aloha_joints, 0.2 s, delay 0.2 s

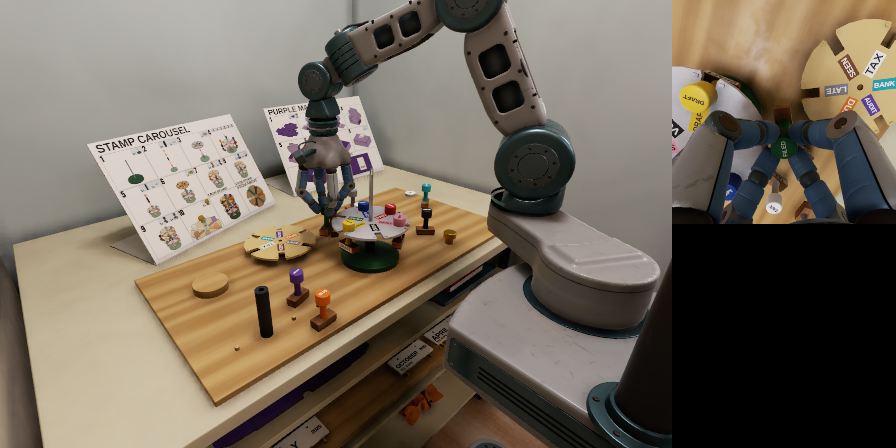R joints 27 -55 21 101 0 58 46, 552 102 127, 0 0 -100, 95 -32 0, 20, tips 0 -20 156, 20 0 156, 0 19 157, -19 0 157. Torso joints 585. Base. Camera -85 543 452, 73 -53 -43, -60 -80 -2
[0.474, -0.953, 0.358, 1.771, 0.004, 1.013, 0.800, 0.12, 0.000, -0.020, 0.156, 0.020, 0.000, 0.156, 0.000, 0.019, 0.157, -0.019, 0.000, 0.157, 0.585, 0.000, 0.000, 0.000]

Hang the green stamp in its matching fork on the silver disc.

[0.510, -0.980, 0.299, 1.855, -0.012, 0.990, 0.839, 0.03, 0.000, -0.009, 0.151, 0.004, 0.000, 0.148, 0.000, 0.003, 0.148, -0.003, 0.000, 0.148, 0.585, 0.000, 0.000, 0.000]
